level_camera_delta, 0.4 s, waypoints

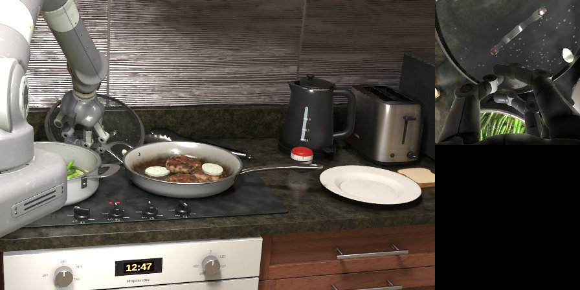R -343 644 1836, -17 87 46, 93 29 -20, 62, tips 0 -21 176, 30 -16 152, 0 65 178, -30 -16 152. Camera 1624, 2 33 95, 100 -7 0

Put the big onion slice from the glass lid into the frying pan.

R499511501501500500500t500500500i500500500m500500500r500500500
